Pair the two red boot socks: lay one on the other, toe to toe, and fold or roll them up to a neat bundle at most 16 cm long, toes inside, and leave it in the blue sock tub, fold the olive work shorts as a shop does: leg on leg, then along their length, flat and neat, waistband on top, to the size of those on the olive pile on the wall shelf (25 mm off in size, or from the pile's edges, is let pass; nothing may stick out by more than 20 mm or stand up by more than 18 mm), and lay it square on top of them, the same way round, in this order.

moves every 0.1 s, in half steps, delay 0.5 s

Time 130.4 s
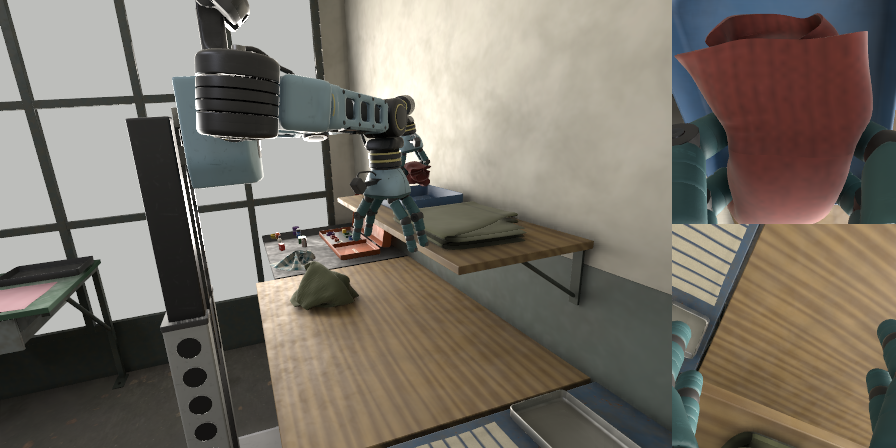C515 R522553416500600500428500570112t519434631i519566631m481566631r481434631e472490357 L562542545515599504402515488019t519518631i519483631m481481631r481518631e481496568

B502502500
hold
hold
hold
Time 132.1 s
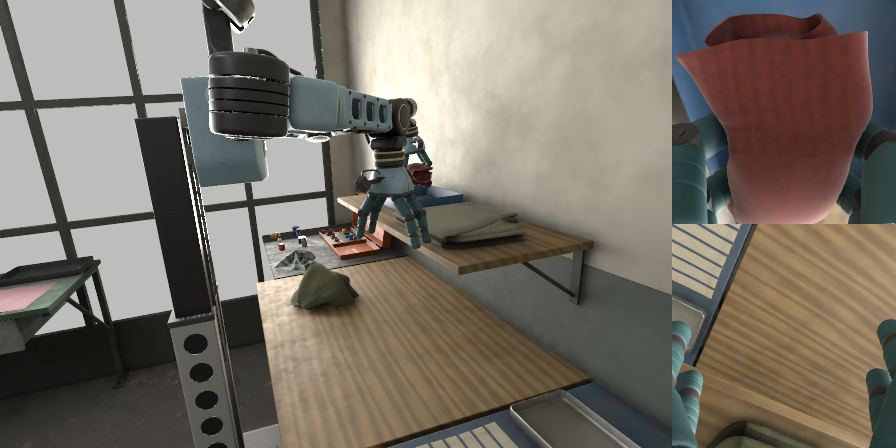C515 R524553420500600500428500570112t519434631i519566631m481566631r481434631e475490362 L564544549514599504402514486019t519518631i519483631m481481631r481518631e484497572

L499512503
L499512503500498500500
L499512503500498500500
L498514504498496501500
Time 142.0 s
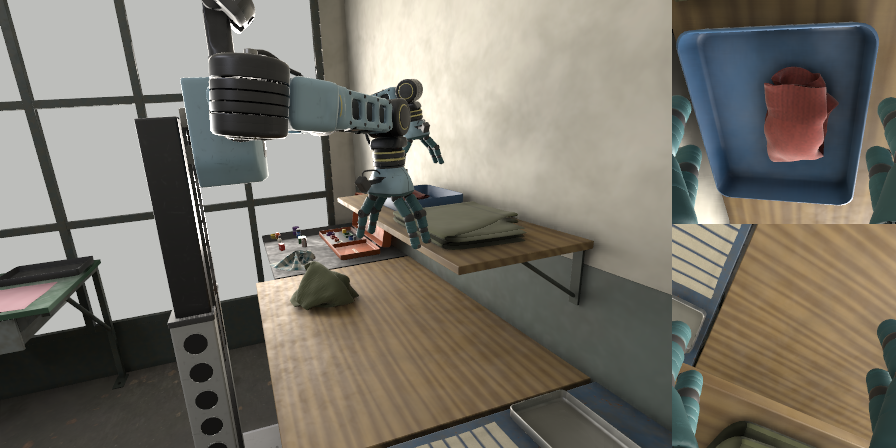C515 R524553420500600500428500570112t519434631i519566631m481566631r481434631e475490362 L563532533512599503403512480112t518566631i519434631m481434631r481566631e488492563

B461506500
B449508500
L479490501 B443508500
B446508500
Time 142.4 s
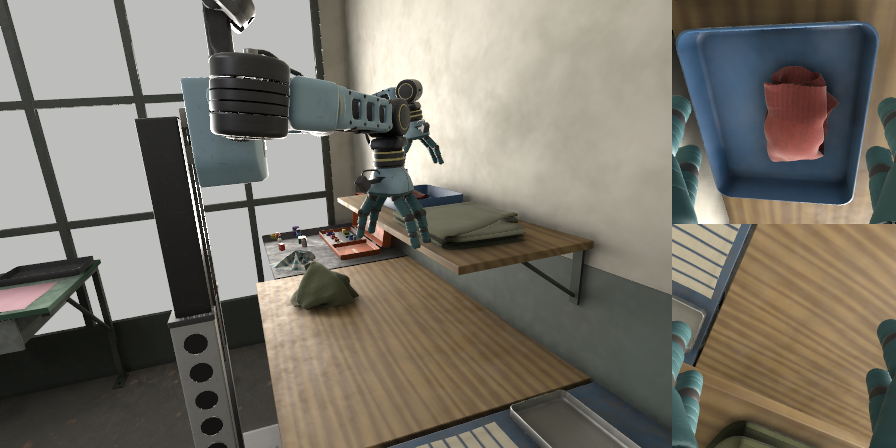C515 R524553420500600500428500570112t519434631i519566631m481566631r481434631e475490362 L563532533512599503403512480112t518566631i519434631m481434631r481566631e488492563

B455507500
B470505500
B486502500
hold
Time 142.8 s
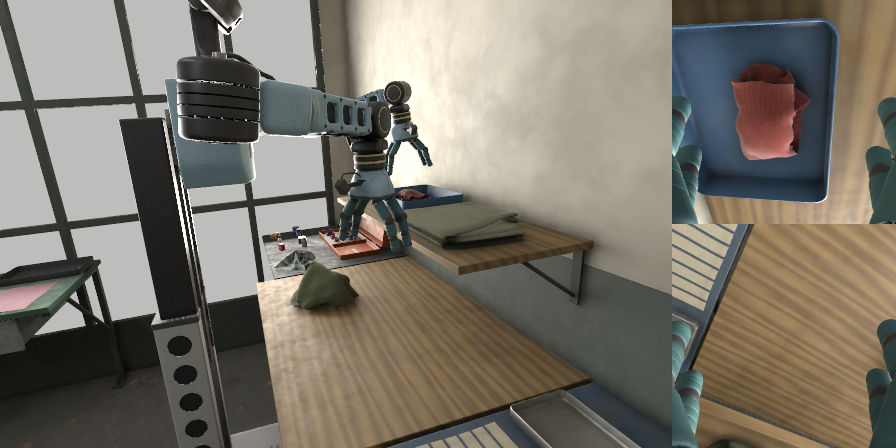C515 R512553418500600500428500570112t519434631i519566631m481566631r481434631e460490360 L551532532511599503403512480112t518566631i519434631m481434631r481566631e474492563

hold
hold
hold
hold
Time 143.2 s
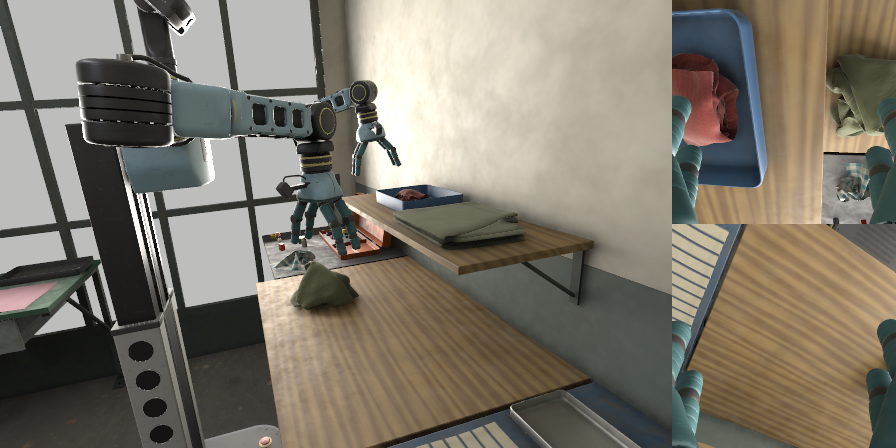C515 R490552415501600500428501570112t519434631i519566631m481566631r481434631e443490358 L528531529512599503403513480112t518566631i519434631m481434631r481566631e456491559

hold
hold
hold
hold
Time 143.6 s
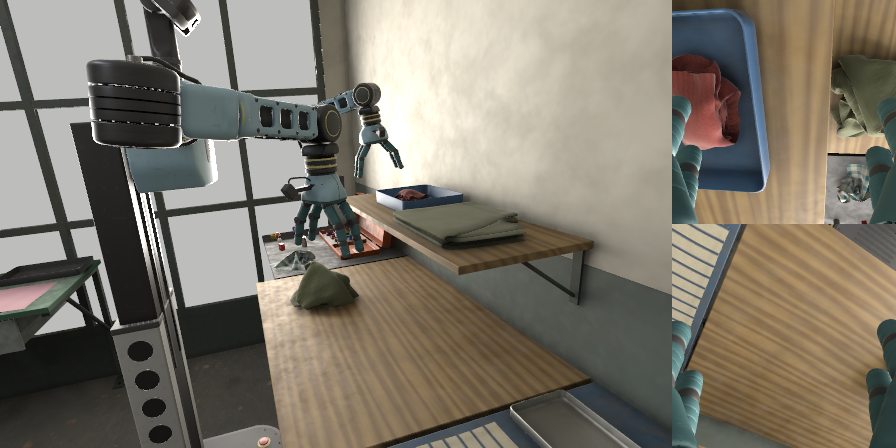C515 R493553416500600500428500570112t519434631i519566631m481566631r481434631e442490358 L532532529511599503403512480112t518566631i519434631m481434631r481566631e455492559

hold
hold
hold
L461504499t500494500i500506500m500506500r500494500
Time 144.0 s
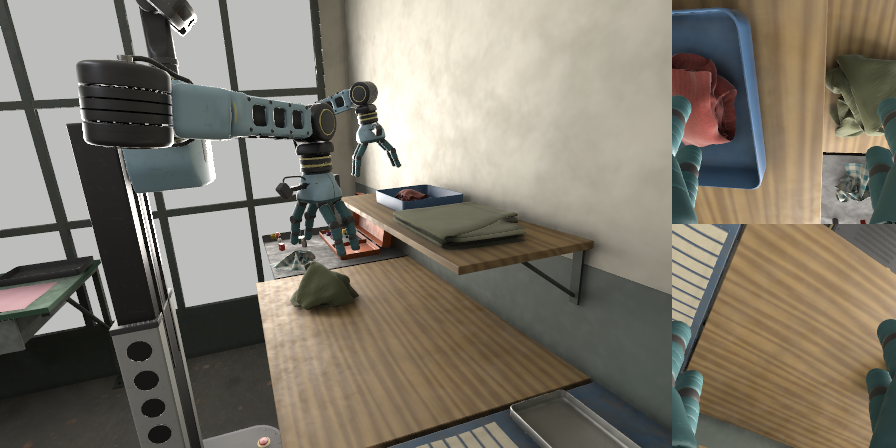C515 R490553416500600500428501570112t519434631i519566631m481566631r481434631e441490358 L529531529512599503403512480112t518566631i519434631m481434631r481566631e455492559

L430512498499498503500t500488500i500512500m500512500r500488500
L402518497498498504500t500488500i500512500m500512500r500488500
L392518499497496507500t500488500i500511500m500511500r500489500
L388518496t500488500i500511500m500511500r500489500
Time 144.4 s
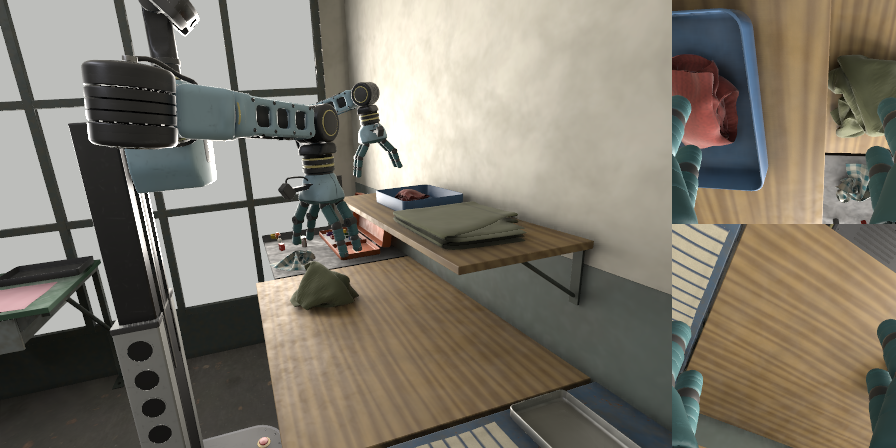C515 R491553416500600500428500570112t519434631i519566631m481566631r481434631e441490358 L530532529512599503403512480112t518566631i519434631m481434631r481566631e455492559

L390518495499496506500t500488500i500511500m500511500r500489500
L394524495499496506500t500488500i500511500m500511500r500489500e462520551
L401532498497496507500t500490500i500511500m500511500r500489500e460506552
L411552503497498507500t500495500i500504500m500509500r500491500e459508548
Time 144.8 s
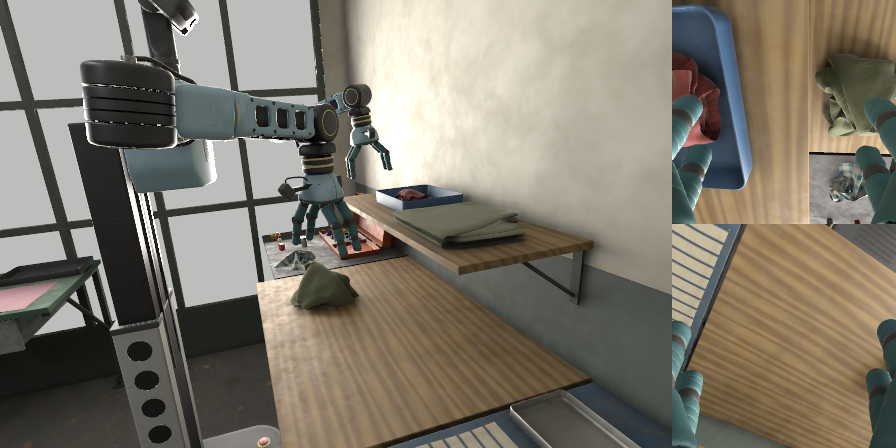C515 R491553415500600500428500570112t519434631i519566631m481566631r481434631e442490358 L522533528511599503403512479097t518556631i519443631m481443631r481557632e452495566

L423570507497498507500t500497500i500504500m500504500r500496500e460520541
L431584511i500501500m500500499r500500499
L437588512499498506500t500494499i500508499m500507499r500494499
L438588511499498506500t500499500i500503500m500502500r500498500
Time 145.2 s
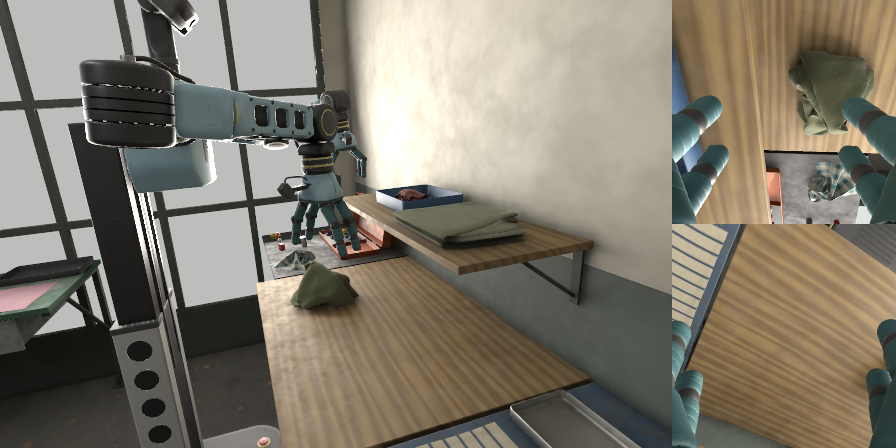C515 R491553416500600500428500570112t519434631i519566631m481566631r481434631e441490358 L505536527509600502403510477071t518542631i519455631m481455631r481545631e445501576

L438588511499498506500t500496499i500507499m500508499r500492499
L437588510499498506500t500503500i500499500m500499500r500501500
L438590511t500502500i500499500r500501500
L438590511498498504500
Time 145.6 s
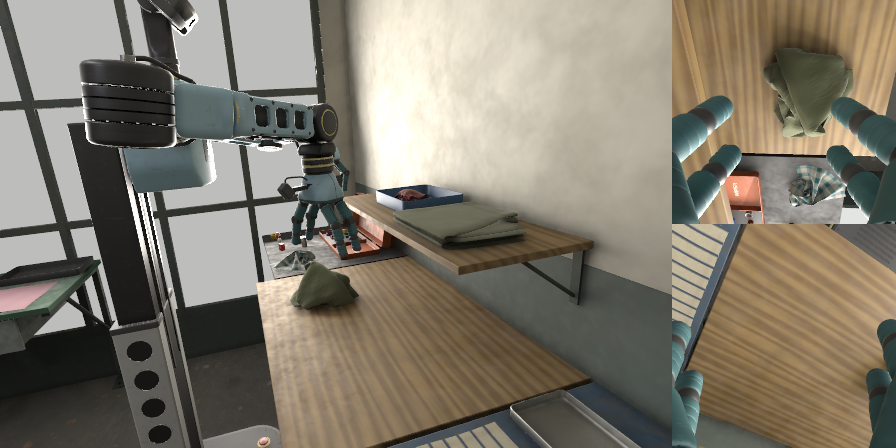C515 R491553416500600500428500570112t519434631i519566631m481566631r481434631e442490358 L492546528507600502403507476060t518537631i519461631m481462631r481538631e438503584

L438590511498498504500
L437588510
L440588510499498503500
L444590510499498503500
